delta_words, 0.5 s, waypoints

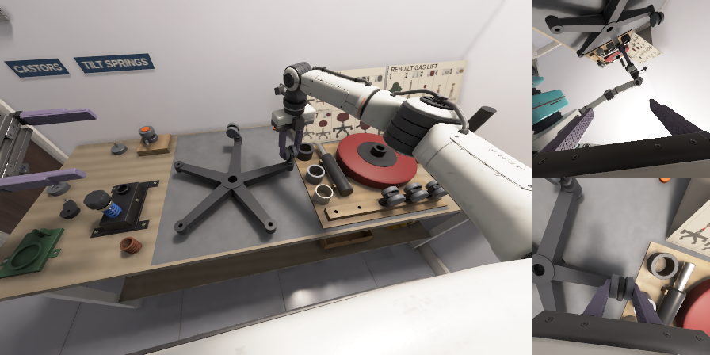R 85 447 497, 1 100 -2, 93 0 36, 46. L -367 224 278, 98 0 21, -19 -31 93, 128. Base. Head -12 50. Camera 555, 0 77 64, 100 0 0

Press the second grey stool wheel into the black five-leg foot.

R left 15 up 1 away 19 tipaway 1 ccw 6 open 20 L near 1 tipaway 0 B500500500 E501500
